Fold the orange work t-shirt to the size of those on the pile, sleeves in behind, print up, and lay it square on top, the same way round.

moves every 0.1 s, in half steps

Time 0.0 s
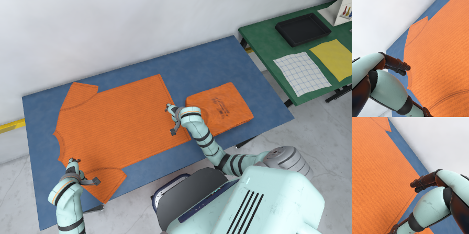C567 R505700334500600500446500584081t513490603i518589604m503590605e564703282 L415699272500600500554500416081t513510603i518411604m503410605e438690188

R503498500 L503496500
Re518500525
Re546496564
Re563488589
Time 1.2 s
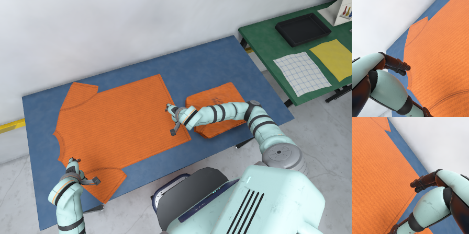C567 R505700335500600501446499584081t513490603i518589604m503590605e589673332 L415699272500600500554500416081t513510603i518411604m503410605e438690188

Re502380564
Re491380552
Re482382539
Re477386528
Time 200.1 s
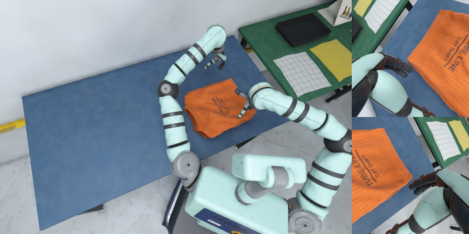C567 R584680335479596479570529566077t512495604i518584605m503584605e640637288 L553681394470595491410468470075t513505604i518417605m504417605e498662347

R459466462496494507500m500503500e479488495 L451466477497502508500t500503500i500497500m500496500
R459470462497494506500t500497499i499503499m500503500e479490495 L454468477497502508500
R463474464496496504500e478488494 L457472478496502507500t500503499i500497499m500497500
R464474465496496504500t500497499i500503499m500503500 L458474479497502506500m500498500
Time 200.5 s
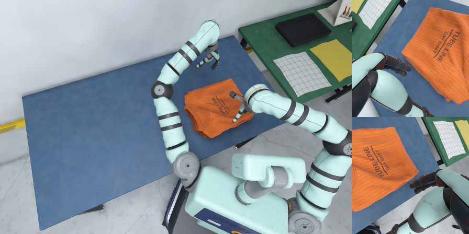C567 R574674327476594476566534567081t512492604i518587605m503587605e635633286 L542674390464593489411463472081t513508604i518414605m504413605e493658343

R466476466496496504500 L460476480498502507500t500503499i500497499m500497500
R471480472496496504500m500502500 L468478484
R486488483 L485486490
hold
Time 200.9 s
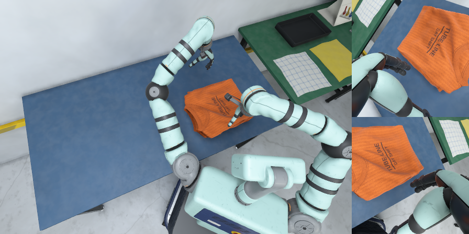C567 R568671322475593473563537568081t512489603i518589604m503589605e631630284 L535670387462592489412460473081t512511603i518411604m504411605e489656341

L503498497499500501500
hold
R500496497
L499496496
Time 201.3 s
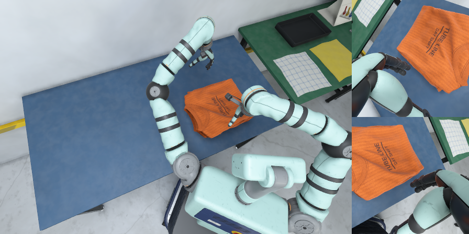C567 R568671322475593472563537568081t512489603i518589604m503589605e631630284 L535671387461591488412459474081t512511603i518411604m504411605e489656341

hold
hold
hold
hold
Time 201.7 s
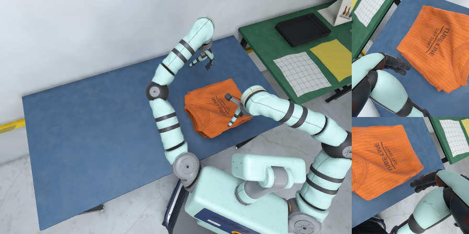C567 R568671322475593472563537568081t512489603i518589604m503589605e631630284 L535671387461591488412459474081t512511603i518411604m504411605e489656341

hold
hold
hold
hold
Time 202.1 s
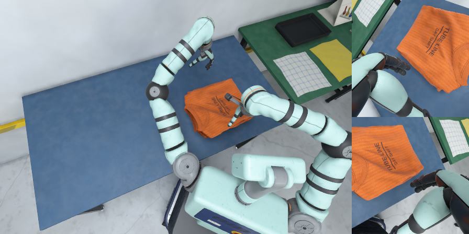C567 R568670322475593472563537568081t512489603i518589604m503589605e631630284 L535671387461591488412459474081t512511603i518411604m504411605e489656341

hold
hold
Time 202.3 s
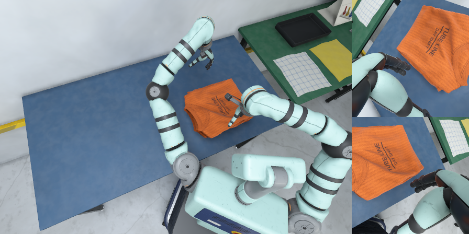C567 R568670322475593472563537568081t512489603i518589604m503589605e631630284 L535671387461591488412459474081t512511603i518411604m504411605e489656341

hold
hold
hold
hold
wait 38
done
